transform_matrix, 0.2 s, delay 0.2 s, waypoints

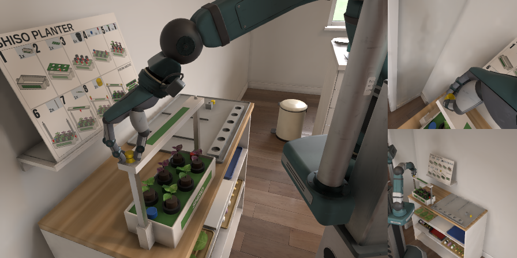R -45 599 1144, -17 2 -99, 9 100 0, 12, tips 15 32 124, 20 59 125, 4 60 125. Base. Camera -466 497 1438, 86 -6 -51, -9 -100 -4
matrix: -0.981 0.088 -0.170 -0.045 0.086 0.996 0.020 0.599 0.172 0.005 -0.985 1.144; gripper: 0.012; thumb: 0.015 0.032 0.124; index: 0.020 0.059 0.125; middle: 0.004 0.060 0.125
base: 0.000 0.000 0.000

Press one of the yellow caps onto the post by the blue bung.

matrix: -0.980 0.101 -0.169 -0.044 0.100 0.995 0.017 0.598 0.170 0.000 -0.986 1.139; gripper: 0.001; thumb: 0.016 0.052 0.117; index: 0.020 0.048 0.121; middle: 0.004 0.055 0.123
